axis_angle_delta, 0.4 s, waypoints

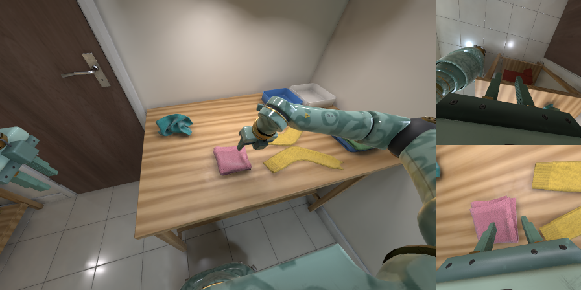R 502 -220 84, 32 10 -94, -2 -99 -11, 54. L 444 344 190, 1 -1 -100, 100 0 1, 30. Base. Head -14 49. Camera 176 -19 510, 64 -16 -75, -25 -97 0

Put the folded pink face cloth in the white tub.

right position: -0.3 0.5 -5.7; rotation: -0.01 0.23 -0.97 1.2; gripper: 6.0
left position: 0.0 0.0 0.0
base: 0.0 0.0 0.0
